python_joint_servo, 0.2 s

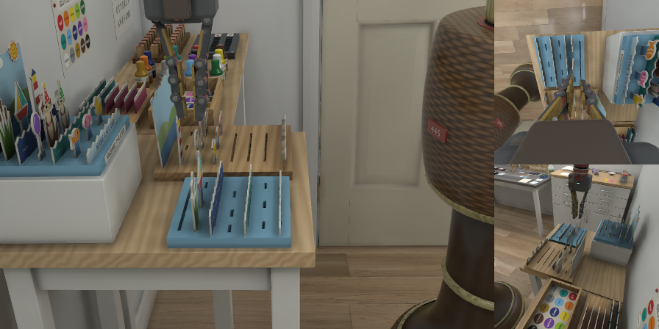R joints -11 29 24 77 0 50 -61, 679 128 966, -1 0 -100, 95 -31 0, 13. Torso joints 250. Camera 808 943 1261, -22 -87 -43, -96 26 -4
arm.servo_j([-0.193, 0.506, 0.417, 1.340, 0.001, 0.879, -1.060])
arm.gripper.move(0.013)
torso.move(0.250)

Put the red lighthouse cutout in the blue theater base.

arm.servo_j([-0.111, 0.479, 0.416, 1.357, -0.001, 0.892, -1.141])
